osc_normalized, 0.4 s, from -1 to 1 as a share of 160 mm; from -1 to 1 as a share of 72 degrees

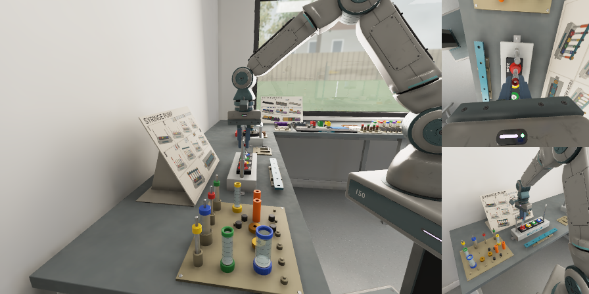R 473 -280 148, -1 0 -100, 98 -20 -1, 14. Camera 679 421 338, -17 -95 -26, -98 18 -1

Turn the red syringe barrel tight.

[0.000, 0.003, -0.002, 0.001, 0.001, -0.467, 1.00]
